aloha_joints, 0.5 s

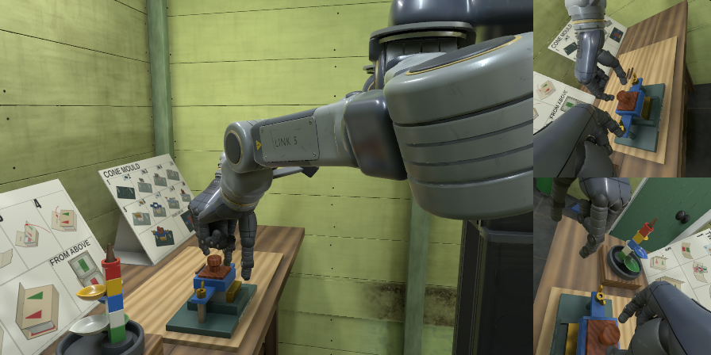R joints 26 67 -92 99 59 -55 15, 434 50 151, -1 0 -100, 49 87 -1, 20, tips 15 22 124, 15 70 125, 6 45 63, -10 42 56, -22 42 51. L joints 84 81 -107 128 75 -45 -6, 348 184 175, 0 0 -100, -64 77 0, 39, tips 15 -9 124, 15 -84 125, 6 -43 74, -10 -40 66, -21 -39 59. Torso joints 660. Base. Camera 166 764 427, 21 -96 -18, -98 -22 -1
[1.473, 1.407, -1.875, 2.228, 1.311, -0.789, -0.097, 0.41, 0.015, -0.009, 0.124, 0.015, -0.084, 0.125, 0.006, -0.043, 0.074, -0.010, -0.040, 0.066, -0.021, -0.039, 0.059, 0.448, 1.178, -1.612, 1.719, 1.024, -0.967, 0.265, 0.21, 0.015, 0.022, 0.124, 0.015, 0.070, 0.125, 0.006, 0.045, 0.063, -0.010, 0.042, 0.056, -0.022, 0.042, 0.051, 0.660, 0.000, 0.000, 0.000]

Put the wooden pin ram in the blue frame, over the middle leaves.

[1.474, 1.409, -1.873, 2.229, 1.314, -0.790, -0.098, 0.41, 0.015, -0.009, 0.124, 0.015, -0.084, 0.125, 0.006, -0.043, 0.075, -0.010, -0.040, 0.066, -0.021, -0.039, 0.059, 0.747, 1.204, -1.662, 2.015, 1.054, -1.025, 0.250, 0.41, 0.015, 0.009, 0.124, 0.015, 0.084, 0.125, 0.006, 0.044, 0.074, -0.010, 0.041, 0.064, -0.021, 0.039, 0.059, 0.659, 0.000, 0.000, 0.000]
